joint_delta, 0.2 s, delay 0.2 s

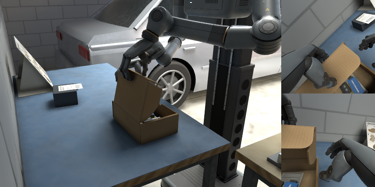R joints -16 18 -40 104 -48 -38 103, 482 -71 942, 44 40 -80, 86 -45 25, 52, tips 17 12 124, 27 81 125, 6 81 125, -16 81 121. L joints 28 40 -53 117 21 -75 54, 520 60 1022, -7 0 -100, -97 24 7, 52, tips 17 -13 124, 27 -83 125, 6 -79 124, -15 -74 121. Torso joints 828. Base. Camera 976 830 1306, -49 -79 -38, -85 53 -1

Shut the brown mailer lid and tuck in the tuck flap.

R504500494497499488495501t500500500i500500500m500500500r500500500 L498501500500499503499498t500499500i500503500m500501500r500499500 B500500500
